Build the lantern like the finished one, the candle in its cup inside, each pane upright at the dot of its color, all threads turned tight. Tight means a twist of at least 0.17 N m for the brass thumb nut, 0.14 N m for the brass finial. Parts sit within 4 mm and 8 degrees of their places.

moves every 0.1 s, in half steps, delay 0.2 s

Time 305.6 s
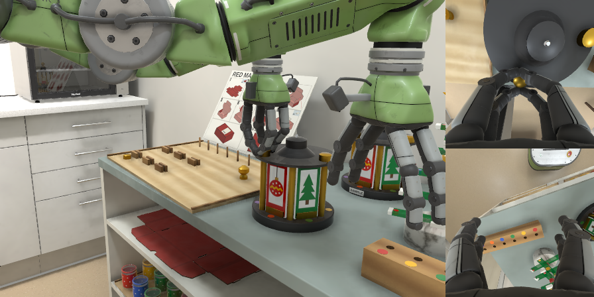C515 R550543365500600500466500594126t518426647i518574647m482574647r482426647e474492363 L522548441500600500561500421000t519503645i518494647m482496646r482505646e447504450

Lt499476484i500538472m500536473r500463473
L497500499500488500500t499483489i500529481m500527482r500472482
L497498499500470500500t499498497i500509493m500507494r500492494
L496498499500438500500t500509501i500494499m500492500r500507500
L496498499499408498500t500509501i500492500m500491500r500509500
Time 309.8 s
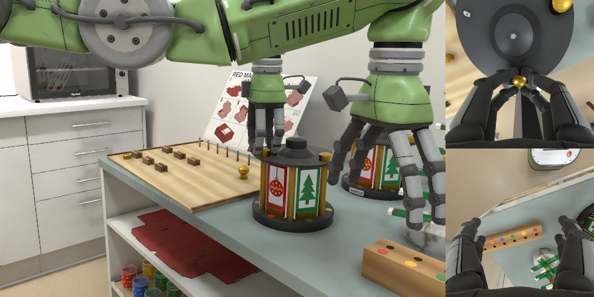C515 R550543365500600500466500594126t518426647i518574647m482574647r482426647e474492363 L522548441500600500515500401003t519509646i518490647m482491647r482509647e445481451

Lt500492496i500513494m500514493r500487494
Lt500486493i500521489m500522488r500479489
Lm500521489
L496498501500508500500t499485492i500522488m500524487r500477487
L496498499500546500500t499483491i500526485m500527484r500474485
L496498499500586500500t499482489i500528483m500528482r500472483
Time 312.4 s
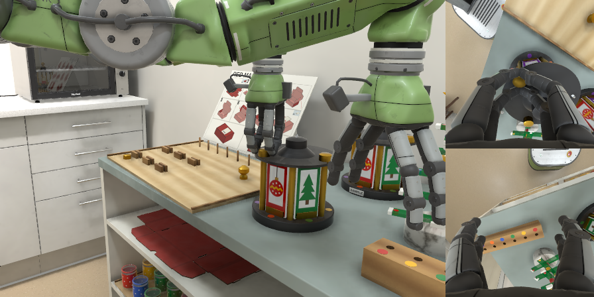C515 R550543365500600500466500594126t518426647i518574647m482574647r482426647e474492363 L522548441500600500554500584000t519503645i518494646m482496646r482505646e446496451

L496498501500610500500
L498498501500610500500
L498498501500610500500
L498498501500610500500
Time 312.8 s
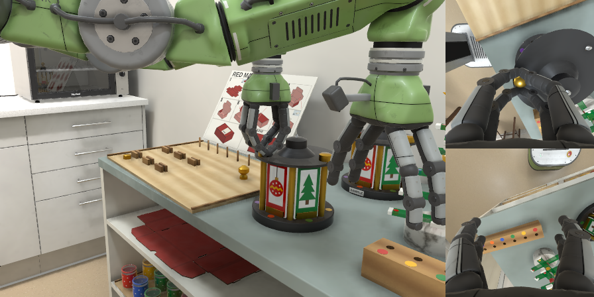C515 R550543365500600500466500594126t518426647i518574647m482574647r482426647e474492363 L522548441500600500596500528000t519503645i518494646m482496646r482505646e446500450

L498500501500610500500
L498500501500602500500
L498500501500564500500
hold
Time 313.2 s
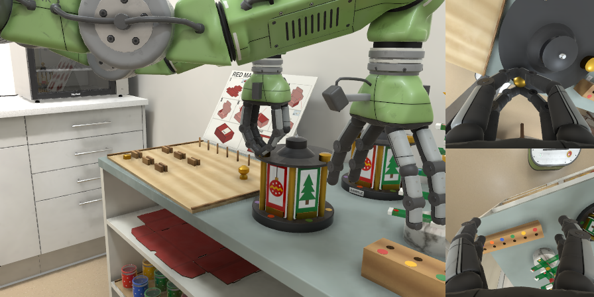C515 R550543365500600500466500594126t518426647i518574647m482574647r482426647e474492363 L522548441500600501580500440000t519503645i518494646m482496646r482505646e447503450

Lt499481489i500530481m500530480r500470481e510542499
L496498501498500501500t499483491i500527484m500528483r500473483
Le510540499
L496500499
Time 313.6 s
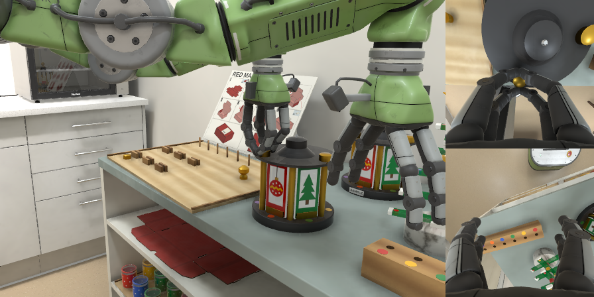C515 R550543365500600500466500594126t518426647i518574647m482574647r482426647e474492363 L522548441500600501560501420000t519503645i518494646m482496646r482505646e448504450

L496500499500498500500t500483490m500527483
L496500499500488500500t500491494i500518489m500518489r500482489
L496500499500472500500t500506499i500500497m500499497r500501497
L497500499500440500500t499516501i500486500m500485500r500514500
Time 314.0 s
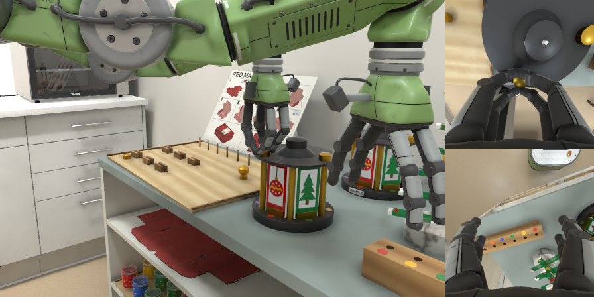C515 R550543365500600500466500594126t518426647i518574647m482574647r482426647e474492363 L522548441500600500560500420000t519504646i518494646m482496646r482505646e448504450

L497498499500410500500t499516502i500484501m500484501r500516501
L496498501502396499500i500484503
L498498501502392499500i500492501r500507501
L498498501500392500500i500497500m500497500
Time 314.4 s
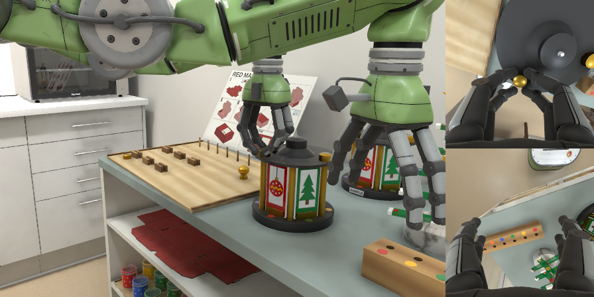C515 R550543365500600500466500594126t518426647i518574647m482574647r482426647e474492363 L522548441499600500588501452015t518517646i518485645m482486646r482515646e447502450

L499498503499392498500
L497500503500392500500i500501500
L496500501500392500500
L498498501500394500500
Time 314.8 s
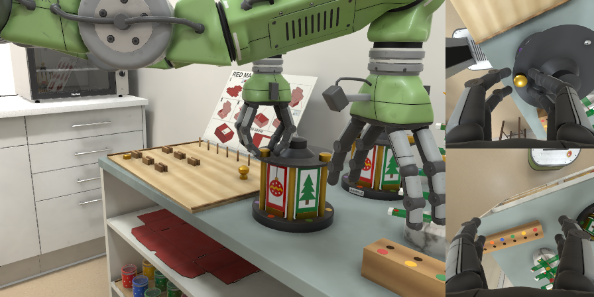C515 R550543365500600500466500594126t518426647i518574647m482574647r482426647e474492363 L522548441500600500595500531028t518521647i518478646m482479647r482521647e446498451

L498498501500394500500
L498498501500392500500
L498498501500392500500e500488500
L498498501500392500500
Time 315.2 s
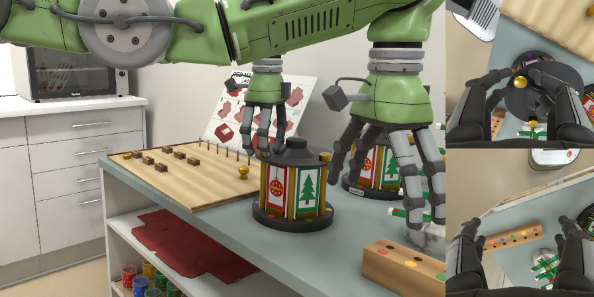C515 R550543365500600500466500594126t518426647i518574647m482574647r482426647e474492363 L522548441500600500543500590027t518522647i518479647m482479647r482521646e446494451

L496498501500392500500
L496500501500392500500
L496500501500392500500
L498498501500394500500
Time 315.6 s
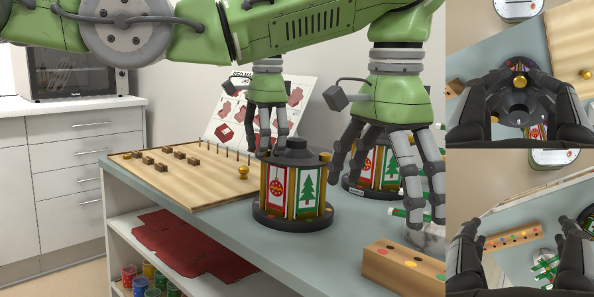C515 R550543365500600500466500594126t518426647i518574647m482574647r482426647e474492363 L522548441500600500464500593027t518522647i518479647m482479647r482521647e445491451

L498498501500394500500
L498498501500392500500
L496500501500392500500
L499500503500392500500
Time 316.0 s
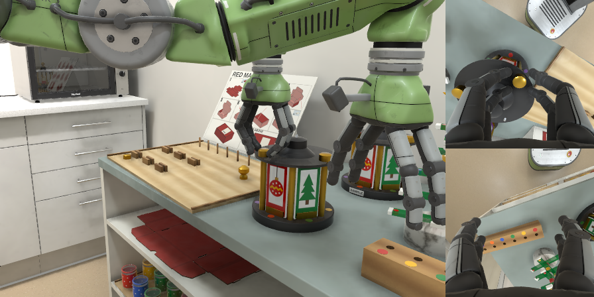C515 R550543365500600500466500594126t518426647i518574647m482574647r482426647e474492363 L522548441500600500407500538027t518522647i518479647m482479647r482521647e445486451

L499498503500392500500
L497496503500392500500
L492498502500392500500
L492498502502394499500i500498500
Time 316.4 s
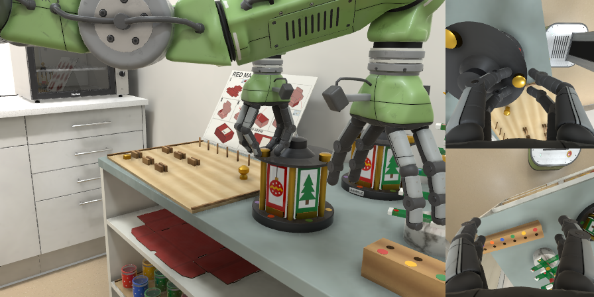C515 R550543365500600500466500594126t518426647i518574647m482574647r482426647e474492363 L522548441500600500409500459027t518522647i518479647m482479646r482521647e445482451

L492498500502394499500
L491498499500392500500i500499500
L489498497499398498500
L485498498500436500500
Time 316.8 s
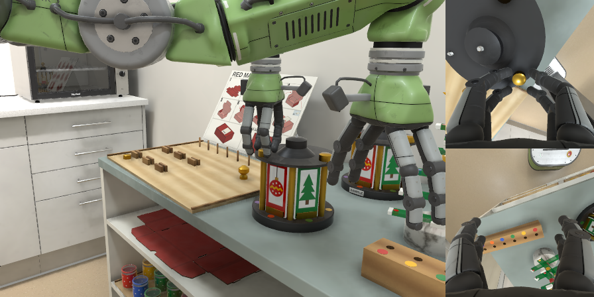C515 R550543365500600500466500594126t518426647i518574647m482574647r482426647e474492363 L521547441500600500467500406027t518522647i518479646m482479646r482521647e444481451

L482498497500478500500
L485498498
L487498500
hold
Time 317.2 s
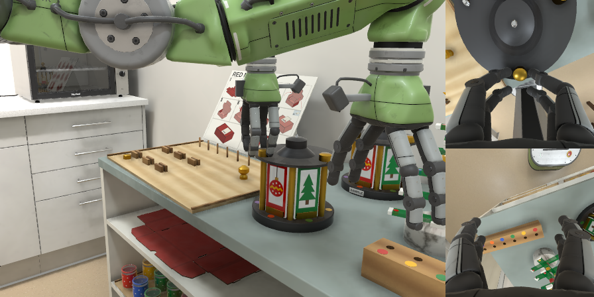C515 R550543365500600500466500594126t518426647i518574647m482574647r482426647e474492363 L518547440500600500516500401027t518522647i518479646m482479646r482521647e441484451

hold
hold
Lt500496499i500502500m500502500r500497500
Lt500494499i500504500m500504500r500495500
Lt500494500
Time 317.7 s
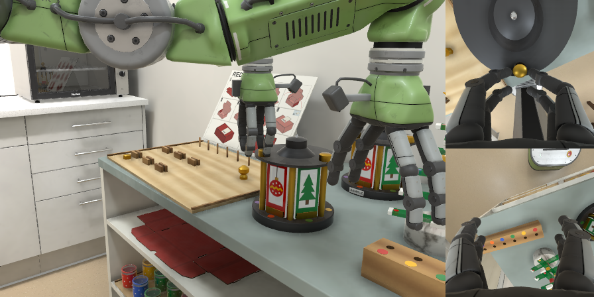C515 R550543365500600500466500594126t518426647i518574647m482574647r482426647e474492363 L517547440500600500515500401027t518521647i518479646m482479646r482521647e440485451

Lt501500500i500505500m500504500r500495500
Lt500501500i500499500m500504500r500495500
Lm500504500r500495500
Li500499500m500504500r500495500
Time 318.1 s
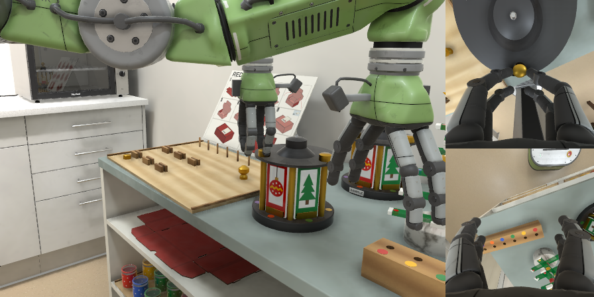C515 R550543365500600500466500594126t518426647i518574647m482574647r482426647e474492363 L517547440500600500515500401022t519519647i518481647m482483646r482516647e440485451

Lm500505500r500495500
Lr500495500
Lm500505500r500495500
Lm500505500r500495500
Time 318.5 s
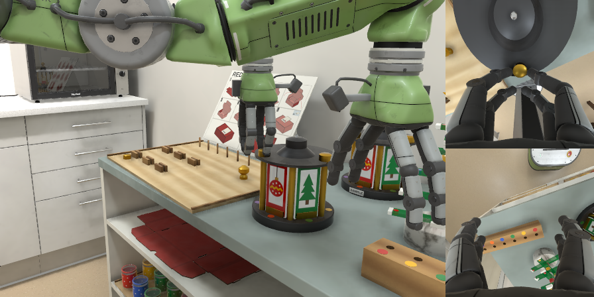C515 R550543365500600500466500594126t518426647i518574647m482574647r482426647e474492363 L517547440500600500515500401024t518519647i518480647m482488646r482510647e440485451

Lm500505500r500496500
Lm500505500
Lt500489496i500515495m500513494r500486493
Lt500479490i500530486m500526483r500472482
Lt500472485i500539477m500536473r500463472
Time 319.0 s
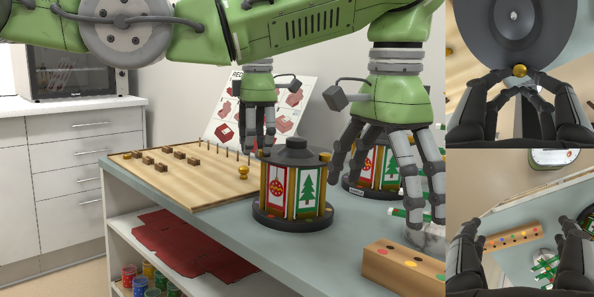C515 R550543365500600500466500594126t518426647i518574647m482574647r482426647e474492363 L517547440500600500515500401024t518519647i518480647m482492647r482506647e440485451

Lt500475488i500535481m500533477r500466476
Lt500482491i500529484m500530480r500468478
Lt500481491i500530483m500531479
Lt500480490i500531482m500532478r500467476
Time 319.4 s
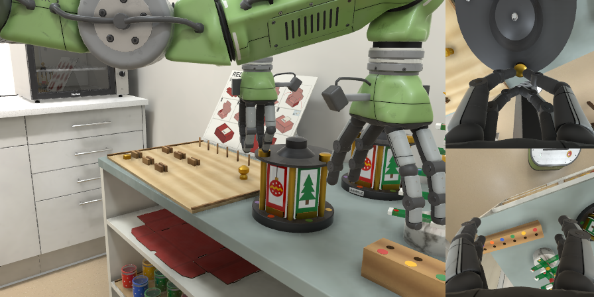C515 R550543365500600500466500594126t518426647i518574647m482574647r482426647e474492363 L517547440501600500515500401010t518512644i518486645m482495645r482504646e440484451

Li500532481m500533477r500466475
Lt500479489i500533480m500534476r500465474
L497508499
L496512501500502500500
L497514503501514502500
L497512505501528502500
L497512505499536503500
L497512505499536503500
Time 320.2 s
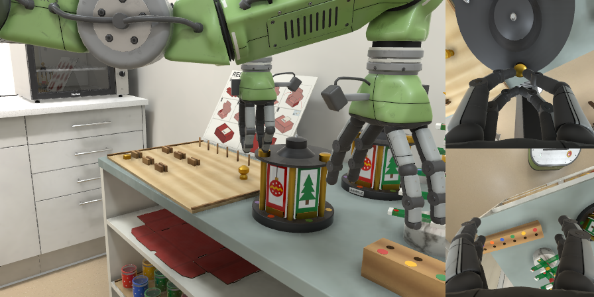C515 R550543365500600500466500594126t518426647i518574647m482574647r482426647e474492363 L517547441501600500511500401010t518512644i518486645m482495645r482504646e440485451

L497512505501536502500
L497512505501536502500
L497512505501536504500
L499512504501536504500
